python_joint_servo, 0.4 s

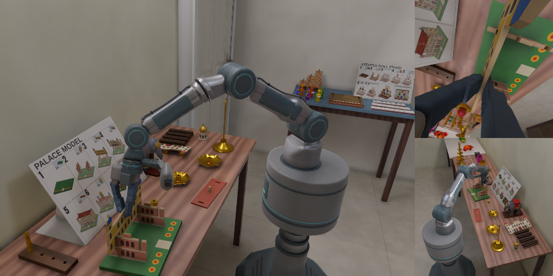R joints -36 53 66 19 48 -65, 612 496 125, 6 34 -94, -100 2 -6, 5. Torso joints 151. Base. Camera 222 1246 778, 16 -89 -43, -98 -19 3
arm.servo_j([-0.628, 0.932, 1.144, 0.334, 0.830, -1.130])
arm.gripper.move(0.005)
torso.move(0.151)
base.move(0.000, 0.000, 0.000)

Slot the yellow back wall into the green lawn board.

arm.servo_j([-0.631, 0.944, 1.141, 0.309, 0.825, -1.116])
arm.gripper.move(0.000)
